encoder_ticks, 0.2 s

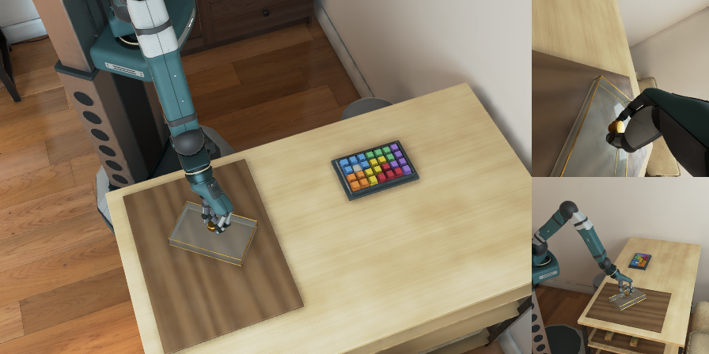R joints 48 37 119 -18 -34, 420 -409 62, -14 -36 -92, 93 -36 0, 10, tips 17 29 124, 16 64 125, 6 44 63. Torso joints 618. Base. Camera 788 -967 1372, -19 48 -86, 94 34 -2
2593,2473,3397,1841,1656,10,17,29,124,16,64,125,6,44,63,618,0,0,2048

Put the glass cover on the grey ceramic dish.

2592,2479,3410,1788,1580,0,17,44,120,18,50,121,6,44,63,618,0,0,2048
